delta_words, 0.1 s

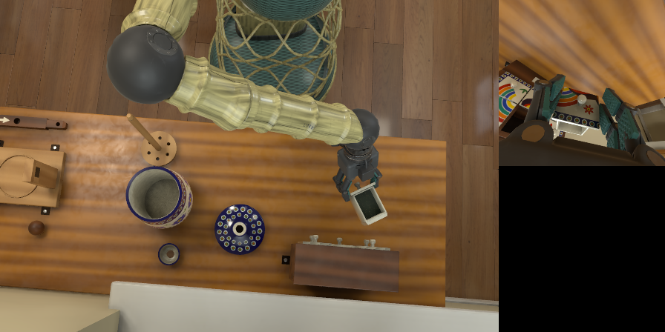R 276 1158 152, 18 90 -39, 91 0 42, 67. Base. Camera 1291, 0 99 17, 100 0 0

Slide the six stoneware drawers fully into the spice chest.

R left 19 up 9 near 11 cw 15 close 10 B500500500
